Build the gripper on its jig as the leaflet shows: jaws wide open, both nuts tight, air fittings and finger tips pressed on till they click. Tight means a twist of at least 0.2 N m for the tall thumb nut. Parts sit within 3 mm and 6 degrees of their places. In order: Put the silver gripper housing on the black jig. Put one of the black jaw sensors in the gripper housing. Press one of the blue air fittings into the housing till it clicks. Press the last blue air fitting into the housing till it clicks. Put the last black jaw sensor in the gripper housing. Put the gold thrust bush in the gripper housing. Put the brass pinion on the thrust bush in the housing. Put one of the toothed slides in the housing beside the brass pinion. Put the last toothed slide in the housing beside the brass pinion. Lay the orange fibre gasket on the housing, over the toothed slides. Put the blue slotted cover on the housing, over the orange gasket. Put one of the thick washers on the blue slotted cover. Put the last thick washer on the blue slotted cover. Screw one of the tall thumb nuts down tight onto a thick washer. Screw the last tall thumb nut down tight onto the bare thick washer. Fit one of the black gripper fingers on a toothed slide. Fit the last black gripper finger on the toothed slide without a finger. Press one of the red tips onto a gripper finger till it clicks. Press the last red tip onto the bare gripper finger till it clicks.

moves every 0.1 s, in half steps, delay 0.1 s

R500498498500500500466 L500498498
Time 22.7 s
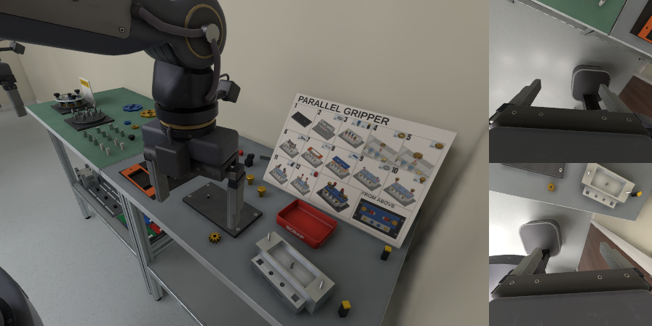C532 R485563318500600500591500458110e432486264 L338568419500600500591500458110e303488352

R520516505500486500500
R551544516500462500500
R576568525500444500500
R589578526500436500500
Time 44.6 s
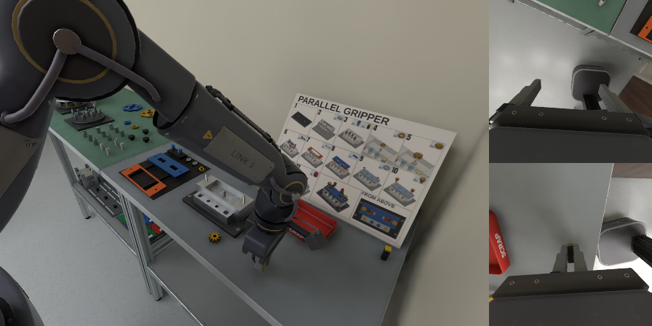C532 R513617335490599506441499419011e465505308 L338568419500600500591500458110e303488352

R483502508545530551500
R486500510549530548500
R488498509550530545500
R492496508549528540500
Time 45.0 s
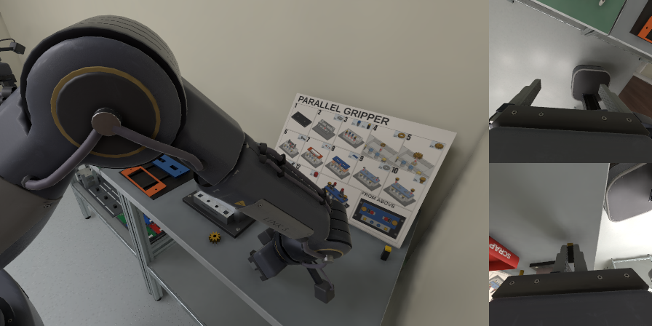C532 R511617337462583542425500434011e477514297 L338568419500600500591500458110e303488352

R495496505533518525500
hold
R496498501502502501500
R498500499
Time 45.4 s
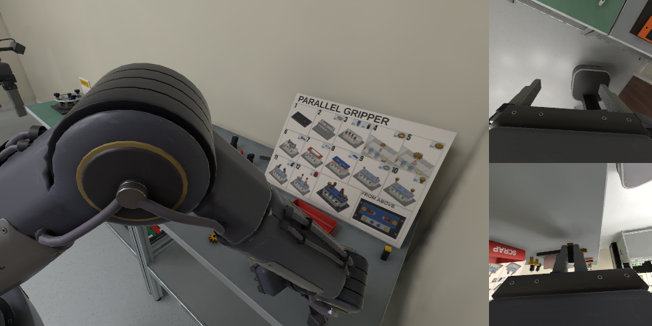C532 R510616338457566561419500442011e483521290 L338568419500600500591500458110e303488352

hold
hold
hold
R496498499
hold
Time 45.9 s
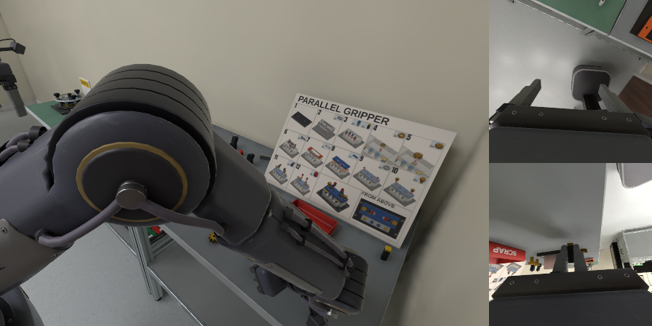C532 R510617338457566561418500442011e483521289 L338568419500600500591500458110e303488352

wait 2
R498500499
R498504500
R496508501498500499500
R498508500
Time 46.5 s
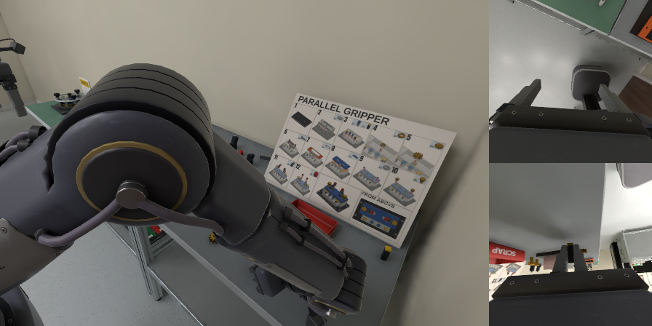C532 R510617338457566561418500442011e483521290 L338568419500600500591500458110e303488352

R498508499
R498508499
R498506499
hold
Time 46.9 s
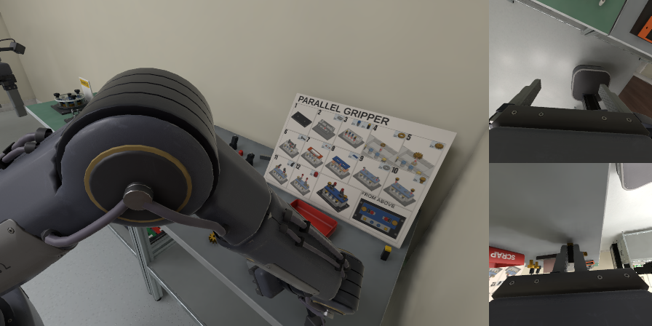C532 R510619338457567560418500442011e483522290 L338568419500600500591500458110e303488352

R500500498
hold
R498500499500500500500
hold
hold
R498500499500500500510
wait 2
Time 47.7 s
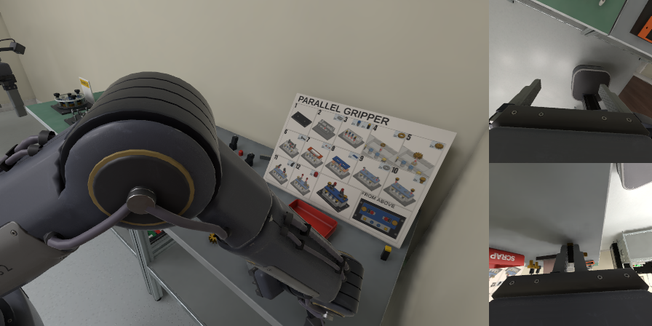C532 R510620338457567561418500442011e484522290 L338568419500600500591500458110e303488352

hold
hold
hold
R500480498498500499500
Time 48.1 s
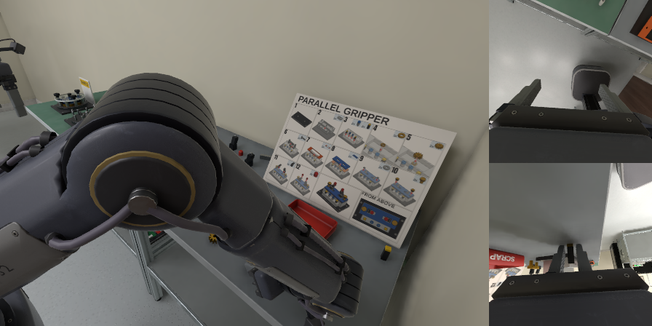C532 R509620338457567561418500442021e484522290 L338568419500600500591500458110e303488352

R500450498495500495500
R500442498482500486500
R501458494460500473500
R501478494445498462500
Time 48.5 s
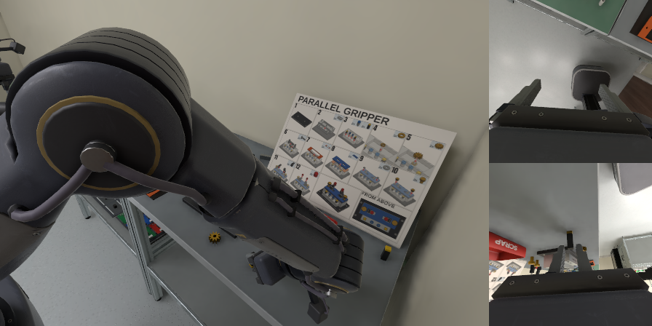C532 R510612337462575553418500442021e479515290 L338568419500600500591500458110e303488352

R498488500441498459500
R495494505440500457503
R494498508440500457500
R495496505455500466500
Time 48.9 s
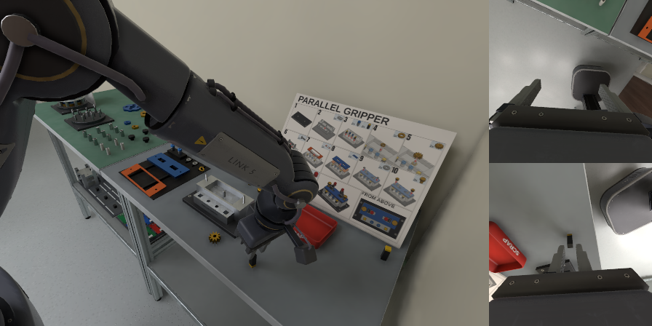C532 R509610338488598516418499442021e465502300 L338568419500600500591500458110e303488352

R497496503475500481500
hold
hold
hold
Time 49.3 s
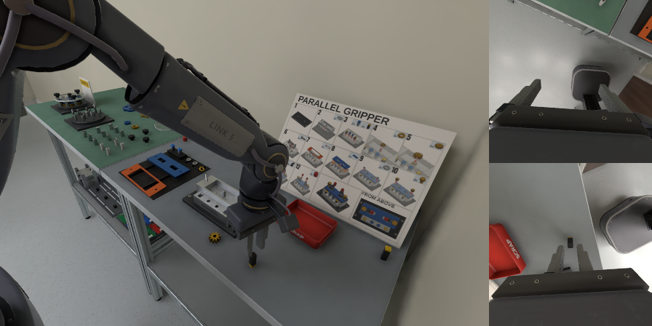C532 R509609338500600500418500442024e457500309 L338568419500600500591500458110e303488352

R498500500
hold
hold
hold
R499520496502504500500
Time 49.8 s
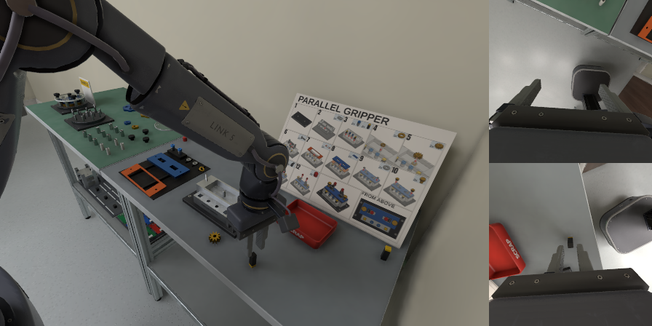C532 R509609338500600500418499442024e457500309 L338568419500600500591500458110e303488352

R499540494502506500500
R499542494
R500528498500502500500
R500512498
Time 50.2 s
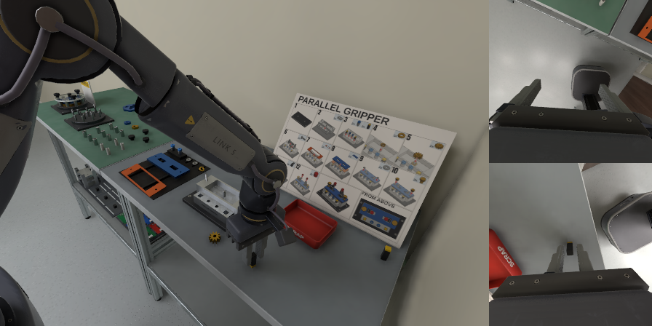C532 R509617338500600500417500445024e460503311 L338568419500600500591500458110e303488352

hold
hold
R500498498500500500476
hold
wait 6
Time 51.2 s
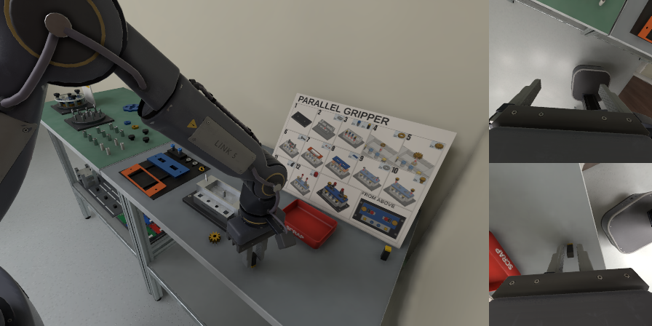C532 R509618338500600500417500445024e460503312 L338568419500600500591500458110e303488352

hold
hold
hold
hold
R497470503500476498500
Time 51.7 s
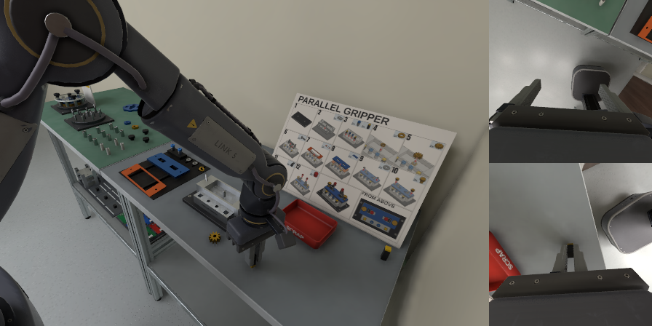C532 R509618338500600500417500445011e460503312 L338568419500600500591500458110e303488352

R492444510501450494500
R486442526502430491500
R477458543502418491500
R474474554502410491500
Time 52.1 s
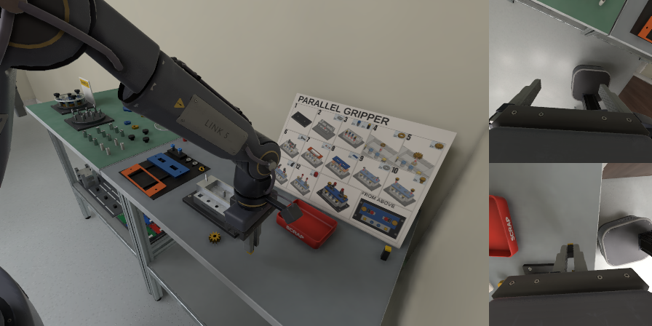C532 R507608342504600501444503417011e457499307 L338568419500600500591500458110e303488352

R471486559504412493500
R469494559506412492500
R468498561509412494500
R467500559509412496500
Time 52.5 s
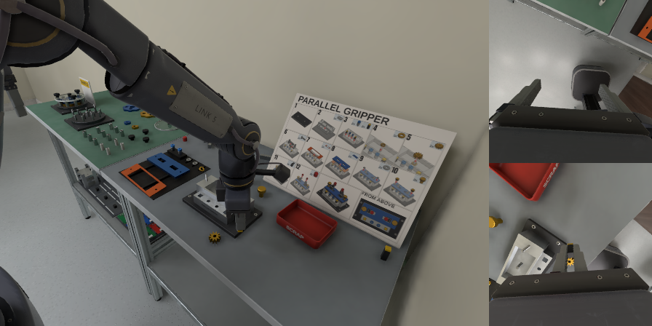C532 R501606354507599508506508401011e456497305 L338568419500600500591500458110e303488352

R466502562509410496500
R465502560510412498500
R468502553510420498500
R481500531506450499500
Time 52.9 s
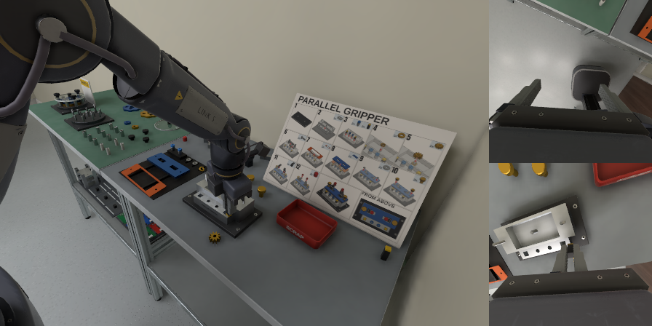C532 R494606368500598518565513425011e460500305 L338568419500600500591500458110e303488352

R492498510502480500500
hold
hold
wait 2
R500500498
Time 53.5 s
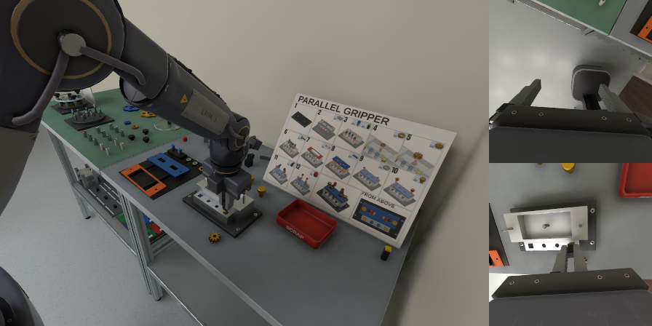C532 R493607370498598519576514436011e462502305 L338568419500600500591500458110e303488352

R500504498
R500506498
R500506498
R499504496
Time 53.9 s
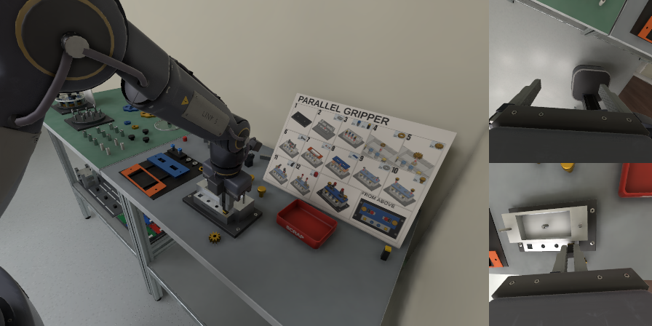C532 R493608370498598519576514436011e462502306 L338568419500600500591500458110e303488352

R499502494
R499500494498500500500
R499500496494500499500
R498502499487500499500
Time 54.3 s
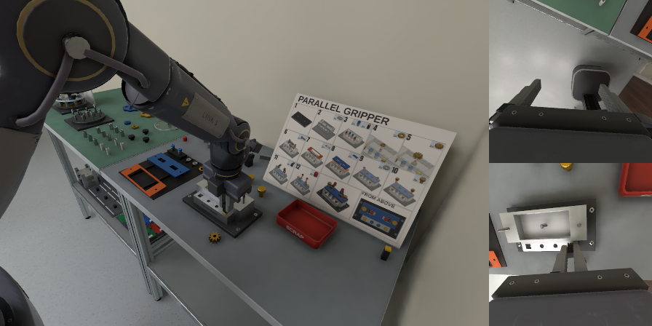C532 R493608370498598518576513436011e462502306 L338568419500600500591500458110e303488352

R498502500481500498500
R499504502477500499500
R499506502479500499500
R498508500485500497500
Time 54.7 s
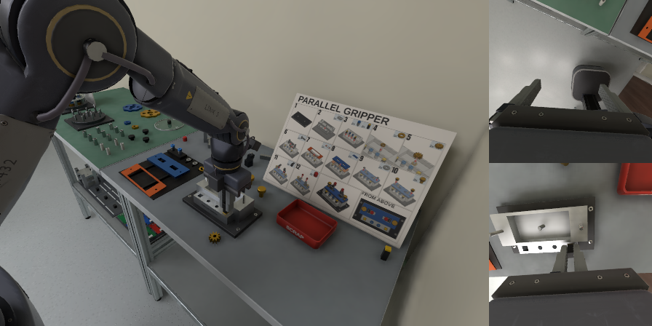C532 R493609371499600505576504435011e461504312 L338568419500600500591500458110e303488352

R498508500
R498510499498500500500
R500510498
R500508498
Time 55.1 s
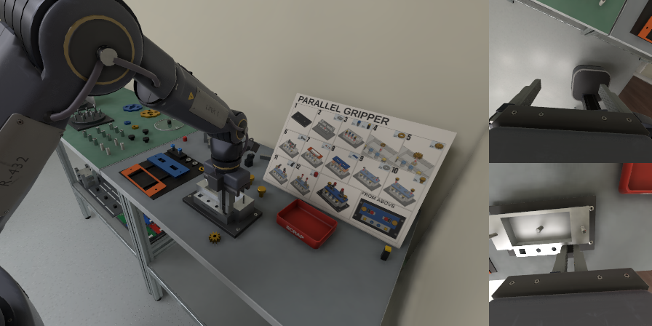C532 R493611371499600500576500435011e461506316 L338568419500600500591500458110e303488352

R498504499
hold
hold
R498500499500500500510
R498500499500500500507
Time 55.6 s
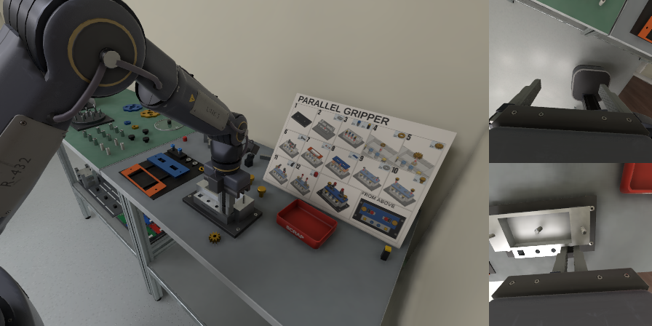C532 R493612371500600500576500435011e461507316 L338568419500600500591500458110e303488352

hold
hold
R500488498
R500452500502498500500e495486479
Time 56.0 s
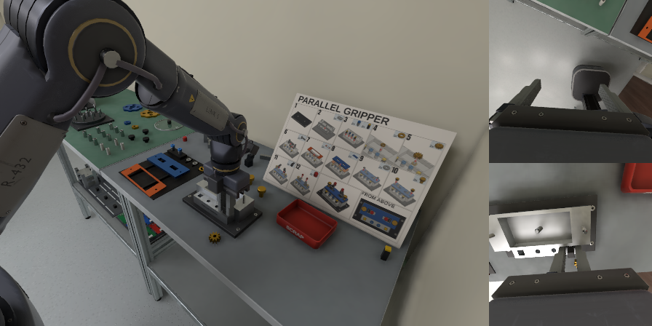C532 R493612371499600499576500435018e461507317 L338568419500600500591500458110e303488352

R495422512503494497500e487474470
R477422541507490494500
R456442573510486491510
R443472594512484491500
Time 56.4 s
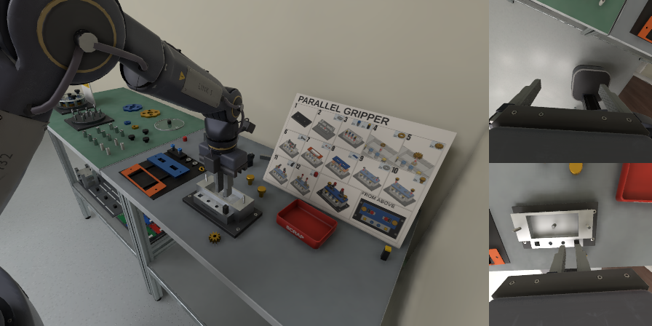C532 R490598377502600503579500439018e458502313 L338568419500600500591500458110e303488352

R440496599513486493500
R440510601513484493500
R442516599513484493500
R440518599515484492500
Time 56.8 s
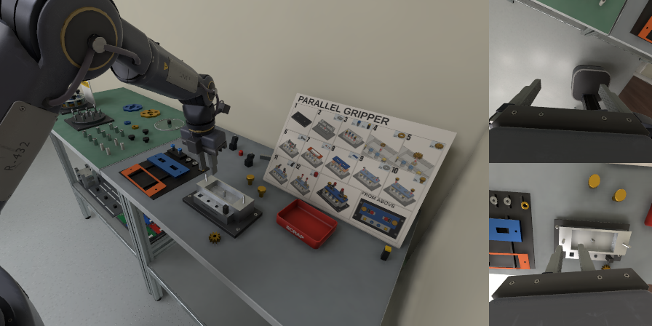C532 R477598398507599512586500448028e454504321 L338568419500600500591500458110e303488352

R439518597515486492500
R440516599515486492500
R442516599513486493500
R440516599515484494500
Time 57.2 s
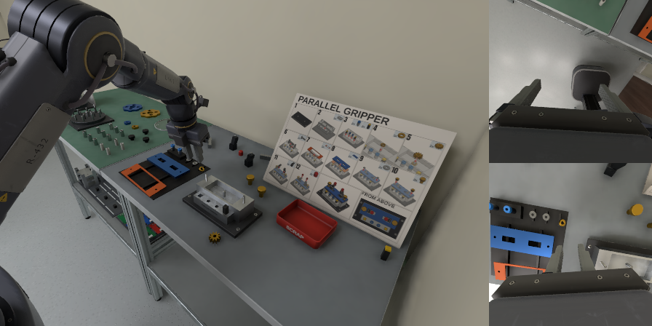C532 R465602419510597523591500458028e448510334 L338568419500600500591500458110e303488352

R439516597515484494500
R440516599515484494500
R441516597514484497500
R449514585514486497500
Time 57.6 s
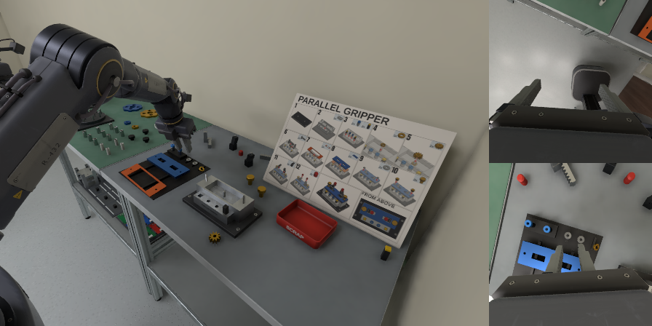C532 R452606440511594533595500468028e441520347 L338568419500600500591500458110e302488352

R460510565512490497500
R479504534
R494500510504498499500
hold
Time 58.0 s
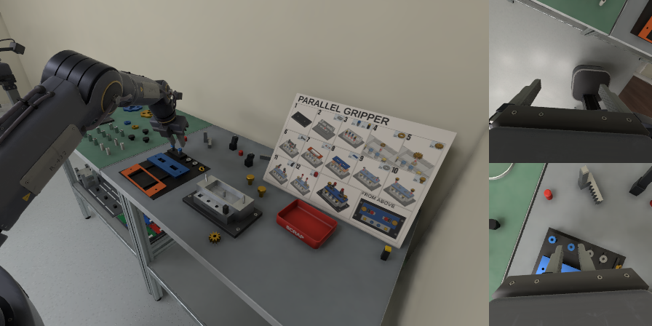C532 R445608452510592539597500474028e436530354 L338568419500600500591500458110e302488352

hold
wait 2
R503498497
hold
hold
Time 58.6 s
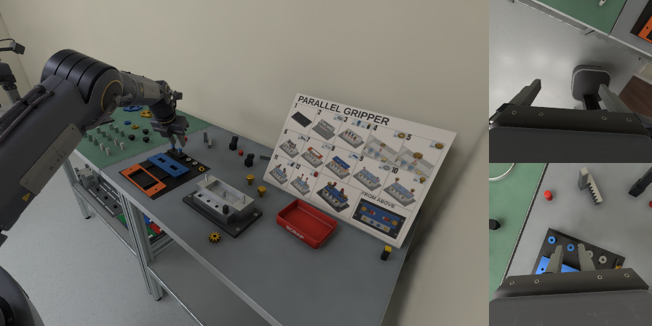C532 R445608452510591540597500475028e436529354 L338568419500600500591500458110e302488352

R501502498
R500520500
R500538500
R500538500
R500528498
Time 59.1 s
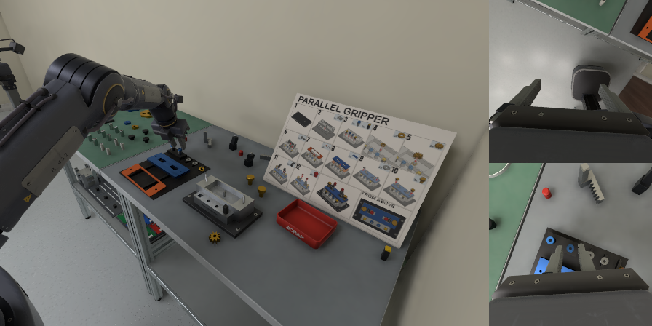C532 R445612452510591540597500475028e436532355 L338568419500600500591500458110e302488352

R500512498
hold
hold
R500498498500500500472
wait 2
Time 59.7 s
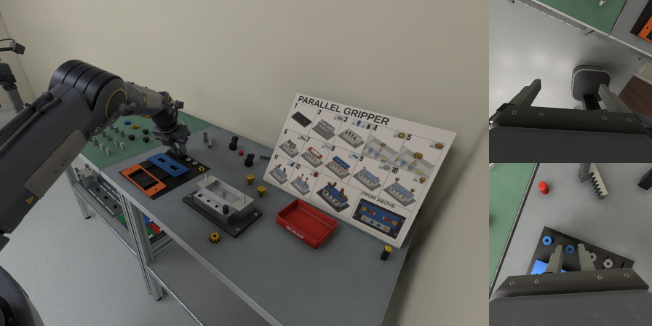C532 R445616453510591540597500474028e436534356 L338568419500600500591500458110e302488352

hold
hold
hold
hold
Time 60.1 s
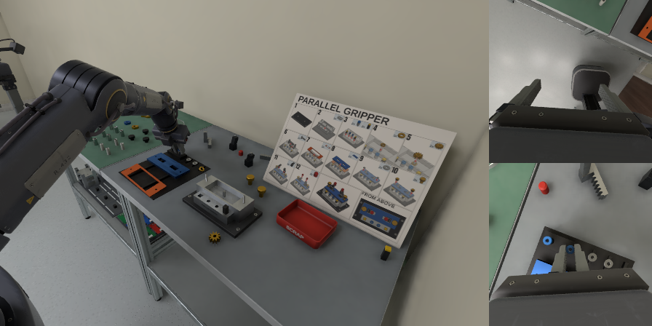C532 R445616453510591540597500474014e436534356 L338568419500600500591500458110e302488352

hold
R502460491500504500500
R503424481500510500500
R510422440500514500500
R516450397498516500500
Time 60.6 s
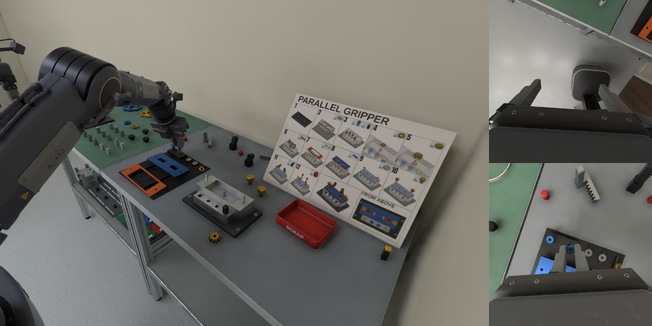C532 R446606450512591539595500470014e435528354 L338568419500600500591500458110e302488352

R520474378500516500500
R519490376500518500500
R520500380498518500500
R526504378498518500500
